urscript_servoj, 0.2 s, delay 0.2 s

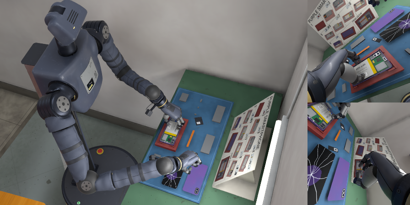R joints 32 34 -35 87 67 -49 -57, 622 -160 106, 43 5 -90, 32 92 21, 8, tips 17 31 106, 18 63 108, 7 44 74, -9 40 66, -21 39 59. L joints 11 13 -36 114 -2 -82 33, 472 70 64, 1 -1 -100, -99 11 -1, 38, tips 15 -21 124, 24 -74 125, 6 -74 125, -10 -40 66, -21 -39 59. Torso joints 825. Camera 719 -955 1548, -20 60 -78, 96 26 -5
servoj([0.5634, 0.5877, -0.6032, 1.5227, 1.1649, -0.8495, -0.9939]) # right
rq_move(235) # right
set_thumb([0.017, 0.031, 0.106]) # right
set_index([0.018, 0.063, 0.108]) # right
set_middle([0.007, 0.044, 0.074]) # right
set_ring([-0.009, 0.040, 0.066]) # right
set_little([-0.021, 0.039, 0.059]) # right
servoj([0.1925, 0.2269, -0.6233, 1.9817, -0.0385, -1.4384, 0.5697]) # left
rq_move(155) # left
set_thumb([0.015, -0.021, 0.124]) # left
set_index([0.024, -0.074, 0.125]) # left
set_middle([0.006, -0.074, 0.125]) # left
set_ring([-0.010, -0.040, 0.066]) # left
set_little([-0.021, -0.039, 0.059]) # left
set_torso([0.825])

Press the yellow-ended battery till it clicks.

rq_move(236) # right
set_index([0.017, 0.063, 0.108]) # right
set_middle([0.006, 0.043, 0.074]) # right
servoj([0.1887, 0.2257, -0.6248, 1.9670, -0.0388, -1.4308, 0.5693]) # left
rq_move(148) # left
set_thumb([0.015, -0.019, 0.125]) # left
set_index([0.024, -0.074, 0.126]) # left
set_middle([0.006, -0.074, 0.126]) # left
set_little([-0.021, -0.039, 0.060]) # left
